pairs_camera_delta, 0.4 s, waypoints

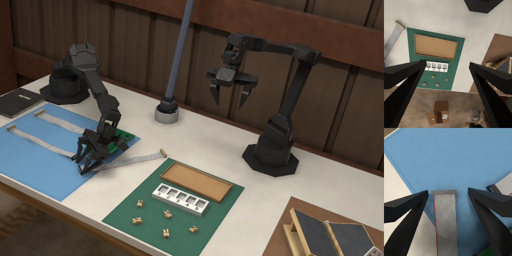R -365 126 1430, -53 82 20, -49 -49 72, 61. L 113 -73 1326, -9 88 47, 93 24 -26, 66. Camera 1692, 12 -86 -50

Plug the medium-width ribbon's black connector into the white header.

R: position x=-1 y=+1 z=+0 rotation rx=+0.0 ry=-0.1 rz=+0.2 grip=-12 | L: position x=+0 y=+0 z=+0
